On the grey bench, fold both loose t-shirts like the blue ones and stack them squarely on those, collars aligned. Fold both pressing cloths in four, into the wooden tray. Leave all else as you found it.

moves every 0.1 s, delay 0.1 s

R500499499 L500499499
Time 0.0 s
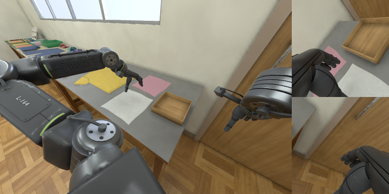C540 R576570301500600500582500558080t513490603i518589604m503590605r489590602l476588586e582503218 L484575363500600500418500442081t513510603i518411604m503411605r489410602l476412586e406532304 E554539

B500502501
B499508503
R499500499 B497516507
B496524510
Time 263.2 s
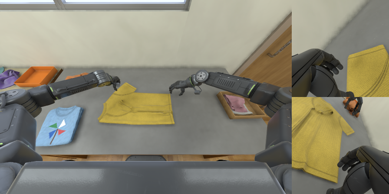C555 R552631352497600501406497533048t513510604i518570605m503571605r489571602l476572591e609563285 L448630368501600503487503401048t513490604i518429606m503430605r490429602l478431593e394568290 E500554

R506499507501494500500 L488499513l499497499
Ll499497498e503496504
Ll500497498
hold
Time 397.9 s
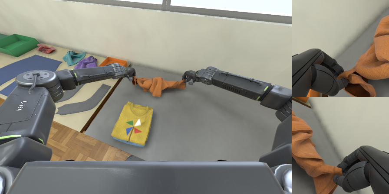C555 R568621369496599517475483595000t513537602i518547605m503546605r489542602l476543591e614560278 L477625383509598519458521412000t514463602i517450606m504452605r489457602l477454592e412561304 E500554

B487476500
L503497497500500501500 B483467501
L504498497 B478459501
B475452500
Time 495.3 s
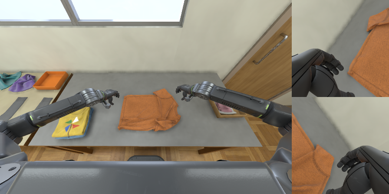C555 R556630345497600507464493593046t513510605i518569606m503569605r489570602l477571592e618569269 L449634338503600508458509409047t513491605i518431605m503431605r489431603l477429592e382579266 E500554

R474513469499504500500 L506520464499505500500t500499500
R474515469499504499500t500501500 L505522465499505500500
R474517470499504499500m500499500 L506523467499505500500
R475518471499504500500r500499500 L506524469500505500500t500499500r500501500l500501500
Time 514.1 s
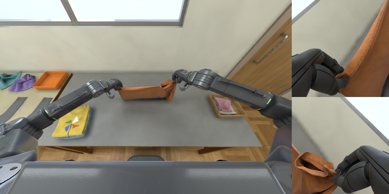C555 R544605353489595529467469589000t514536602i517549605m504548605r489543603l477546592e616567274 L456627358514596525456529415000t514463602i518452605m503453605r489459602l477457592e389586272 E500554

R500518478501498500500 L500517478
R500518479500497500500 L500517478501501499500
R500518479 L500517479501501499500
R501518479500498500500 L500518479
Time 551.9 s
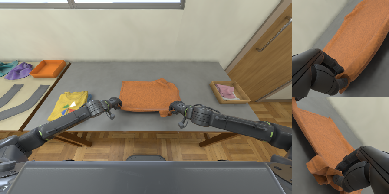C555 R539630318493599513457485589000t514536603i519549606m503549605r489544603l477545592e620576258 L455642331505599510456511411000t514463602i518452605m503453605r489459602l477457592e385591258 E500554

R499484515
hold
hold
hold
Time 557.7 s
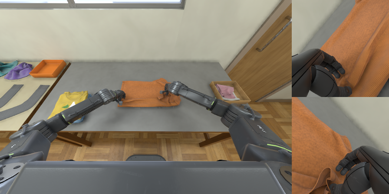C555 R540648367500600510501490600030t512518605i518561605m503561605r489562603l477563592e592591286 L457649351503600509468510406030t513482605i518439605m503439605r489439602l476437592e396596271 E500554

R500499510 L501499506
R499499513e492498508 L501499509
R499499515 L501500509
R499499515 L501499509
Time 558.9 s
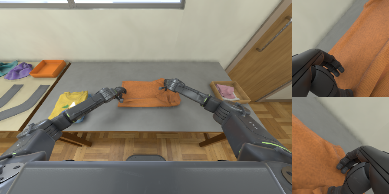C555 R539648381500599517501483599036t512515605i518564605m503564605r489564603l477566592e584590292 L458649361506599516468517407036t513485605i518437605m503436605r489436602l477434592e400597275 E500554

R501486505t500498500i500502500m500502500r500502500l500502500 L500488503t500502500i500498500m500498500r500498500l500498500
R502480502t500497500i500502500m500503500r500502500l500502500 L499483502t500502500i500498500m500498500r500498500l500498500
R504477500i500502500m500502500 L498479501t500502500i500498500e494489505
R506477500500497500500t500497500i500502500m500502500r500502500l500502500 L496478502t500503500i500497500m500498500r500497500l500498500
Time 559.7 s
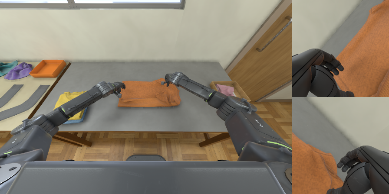C555 R542638383499599517496483598044t512511605i518568605m503568605r489568602l476570592e588584293 L456639363506599516467517407044t512489605i518432605m503432605r489432602l476430592e397591278 E500554

R535484495499484500500t501499500i500501500m500501500l500501500 L480482510497504501500t500501500i500499500r500499500l501499500
R541486494499484500500 L476484511497504501500
R545488493499485500500i500501500 L474486512497505501500t500501500i500499500
R546491492499486500500t500499500 L472490512497504501500
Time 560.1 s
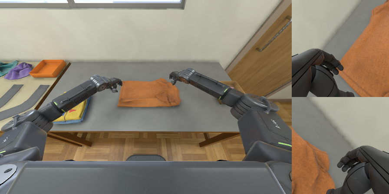C555 R554632382497599515476484596046t513510605i518569605m503569605r489569602l477571592e600576288 L449633367505599511462512408046t512490605i518431605m503431605r489431602l477429592e394584280 E500554

R545493492499487500500l500501500 L473492512498504501500m500499500r500499500
R541495493499489500500 L475494511498503501500
R535496494499491500500 L479496509
R523497496 L486498505499502501500
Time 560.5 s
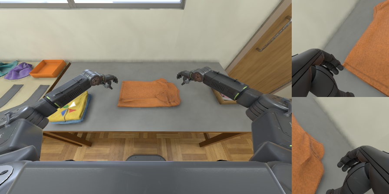C555 R568630379495599513463486592047t513509605i518569605m503569605r489569602l477572592e606572284 L440630371504600508458509410047t512490605i518431605m503430605r489430602l477429592e393581282 E500554

hold
R503499498500499500500 L497499500
hold
R500500498
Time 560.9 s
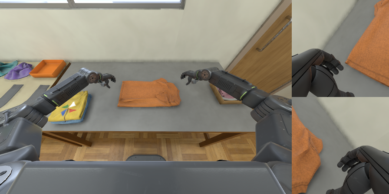C555 R573630379494599513459486590047t513509605i518569605m503569605r489569602l477572592e607572283 L438630373504600507456508410047t512490605i518431605m503430605r489430602l477429592e393581282 E500554

hold
B503500500
R500499499 B511500500
B523500500
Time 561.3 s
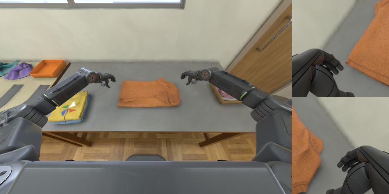C555 R573630379494599513459486590047t513509605i518569605m503569605r489569602l477572592e607572284 L438630373504600508457508410047t512490605i518431605m503430605r489430602l477429592e393581282 E500554

B534501500
B543501501
B547501501
B548500501
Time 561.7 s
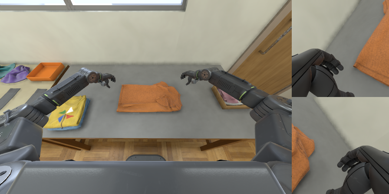C554 R573630379494599513459486590047t513509605i518569605m503569605r489569602l477572592e607572284 L437630373504600507457508410047t512490605i518431605m503430605r489430602l477429592e393581283 E500554

B545500500
B539501500
B529501500
B517500500
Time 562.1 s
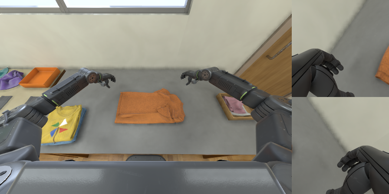C555 R573630378494599513459486590047t513509605i518569605m503569605r489569602l477572592e607572283 L437630372504600507457508410047t512490605i518431605m503430605r489430602l477429592e392580282 E500554

hold
hold
hold
hold
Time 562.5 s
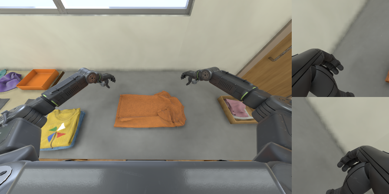C555 R573630378494599513459486590047t513509605i518569605m503569605r489569602l477572592e608572282 L437630372504600508457508410047t512490605i518431605m503430605r489430602l477429592e392580281 E500554

L500502502
hold
hold
hold
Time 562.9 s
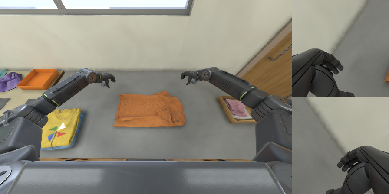C555 R573630379494599513459486590047t513509605i518569605m503569605r489569602l477572592e607572283 L438630372504600507457508410047t512490605i518431605m503430605r489430602l477429592e393581281 E500554

hold
hold
hold
R493499498499501500500 L504500497500499500500
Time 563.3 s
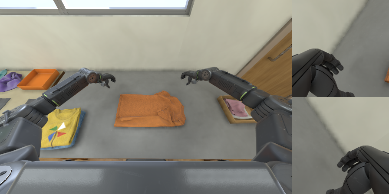C555 R573630379494599513459486590047t513509605i518569605m503569605r489569602l477572592e607572283 L438630373504600507457508410047t512490605i518431605m503430605r489430602l477429592e393581282 E500554

R486499496499503500500l500499500 L508500495499497500500t500499500i500501500r500501500
R478500495498505499500 L513501493499496501500m500501500
R473501495498506499500t500501500i500499500r500499500 L516503492498495501500m501500500r500502500l500501500
R469502494497507499500m500499500 L518505491498494501500t501495500i500502500m500502500
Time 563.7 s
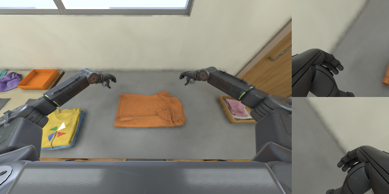C555 R568630378495599511463488592047t513509605i518569605m503569605r489569602l477571592e606572284 L440631371503600507459507409046t512490605i518432605m503431605r489431602l477429592e393581282 E500554

R467504494496508499500m500499500l500499500 L519506490498493500500t500499500m500502500l500501500
R466505493496509499500t500505500i500498500m500498500 L519508490498493501500t500496499i500503500r500501500l500501500
R466506493496509499500t500501500i500499500m500499500r500499500l500499500 L520509490498493501500t500500499i500501500m500502500r500502500l500501500
R467508493496510498500t500505500i500497500m500498500 L519511491497492501500l500502500
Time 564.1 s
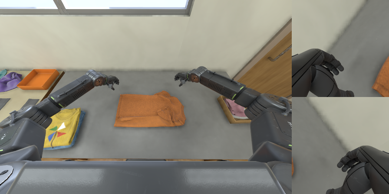C555 R558632376497600507471492595043t513512605i518568605m503568605r489569602l477570592e602574287 L446633368502600504466505406041t513487604i518434605m503432605r489432602l477430592e396584282 E500554

R468510493496510498500t500499500i500499500m500499500l500499500 L518512491497492501500i500501500m500502500
R470512494496510498500 L515513492497492501500t500500501
R473513494496510499500t500499500r500499500l500499500e479508513 L514514492498492501500i500501500m500501500r500501500l500501500
R476514494496510499500 L512515493498493501500t500495500i500502500m500501500
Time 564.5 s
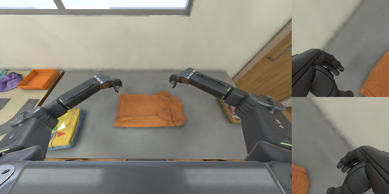C555 R547635374499600503482497598042t513512605i518566605m503567605r489568602l477569592e596578291 L452637366500600501475501403040t513487604i518435605m503434605r489434602l477432592e399588283 E500554

R480516494497510499500r500498500l500499500 L510516493499495500500t500499500i500501500r500501500l500501500
R483519495498510500500t500501500i500499500m500499500 L508516494499495500500r500501500
R486521495499509500500 L507516495500496500500t500501500m500501500l500501500
R489521496500508500500t500506499i500497500m500498500 L505515496500496500500
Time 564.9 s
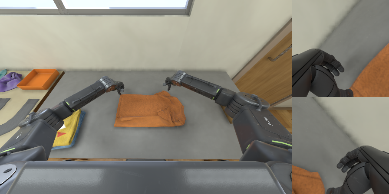C555 R541641373500600499494501600041t513512605i518566605m503566605r489566602l477568592e590581293 L455643364500600500482500402037t513486605i518436605m503435605r489435602l477433592e402591283 E500554

R491518496500507500500t500501500i500499500m500499500 L503513497
L502508498
R497505498i500501500
hold
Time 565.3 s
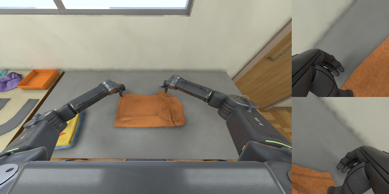C555 R538647372500600499501501600037t513515605i518564605m503565605r489566602l477568592e588584294 L456647363500600499484499401037t513486604i518436605m503436605r489435602l477433592e403593283 E500554

R500500499t500499500
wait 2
R501502499 L500502499
R501504499 L500504499
R501507499 L500507499
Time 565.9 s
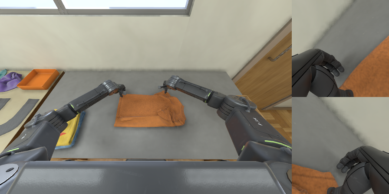C555 R538647372500600499501501600039t513513605i518565605m503565605r489566602l477568592e587584294 L456647363500600500484500401037t513486604i518436605m503436605r489435602l477433592e404593283 E500554

R501508499 L500508499
R500509499 L500510500
R500510499 L500510500
R501509500 L501509500
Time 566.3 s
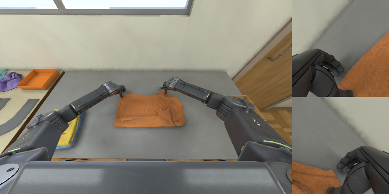C555 R538650372500600499501501600039t513513605i518565605m503565605r489566602l477568592e586586293 L456650363500600499484499401037t513486604i518436605m503436605r489435602l477434592e405595283 E500554

R501507499t500502500i500498500m500498500r500498500l500498500 L500507499t500498500i500502500m500502500r500503500l500502500
R501504498t500505500r500494500l500493500 L501504498t500495500m500501500r500506500l500506500
Rt500503500m500498500r500498500l500499500 L500502497t500498500m500502500r500502500l500501500
R501503497t500503500i500499500r500495500l500496500 L500502497t501498500i500501500r500505500l500505500
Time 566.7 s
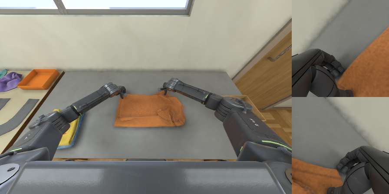C555 R538652372500600499501501600036t513515605i518564605m503563605r489563602l476564592e586587294 L456652363500600500484500401034t512484605i518437605m503437605r489439602l477437592e405595283 E500554

R501503497t500508499i500495500m500497500r500495500l500496500 L500502497t501492499i500504500m500503500r500504500l500504500
R500502496t500504500m500496500r500497500l500497500 L500502497t501496500i500504500m500504500r500502500l500503500
R500502496501500500500t500505499i500498499m500498499r500497500l500496500 L500502497t501496500i500502500m500501500r500503500l500503500
R500502497t500501500i500498500m500498500 L499501497501500500500t501500500i500502500m500502500r500501500
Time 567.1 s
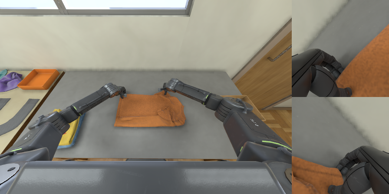C554 R538652372500600499501501600029t513518604i518559605m503560605r489558602l476561592e586587294 L456652363500600499484499401027t512480604i518441605m503441605r489442602l477440592e405595283 E500554

R501502497502500500500t500504500i500496500m500495500r500497500l501496500 L499501497t501496500i500505500m500505500r500503500l500503500
R501502496i500497501m500496501 L499501496502500500500
R501502495502500500500i500496500m500495500r500496500l500496500 L500501496i500505500m500505500r500504500l500504500
Rt500504500i500496500m500496500 L500501496t500497500i500504500m500504500
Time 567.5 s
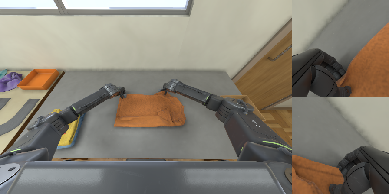C554 R538652371500600500501500600023t513520604i518556605m503556605r489556602l477557592e587587293 L456652362500600500484500401021t513478604i518445605m503444605r489445602l477443592e404595282 E500554

R501502496502500499500t500504500i500494500m500495500r500496500l500496500 L500501497502500500500t500497500i500505500m500505500r500504500l500504500
R501502496m500496500 L499501496
R501502496502500500500t500504500i500495500m500495500r500496500l500496500 Lt500497501i500504500m500504500r500504500l500504500
L500501497501499500500t500497501
